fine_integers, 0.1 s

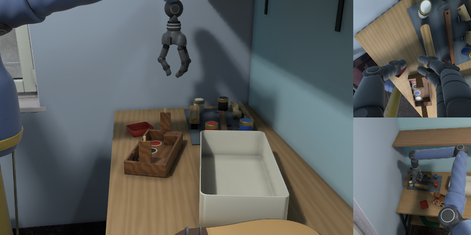R 73 -940 245, 1 0 -100, -89 -46 -1, 28, tips 0 -26 176, 15 24 178, -15 24 178. Base. Camera -1210 -4 616, 76 -56 -34, -60 -80 -1
7343,-93987,24511,-26818,16254,-168,2800,0,-2606,17637,1517,2444,17797,-1517,2446,17797,0,0,0

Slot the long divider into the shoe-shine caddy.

7319,-93981,22442,-26818,16253,-188,2813,0,-2717,17638,1517,2485,17820,-1517,2487,17820,9,5,0
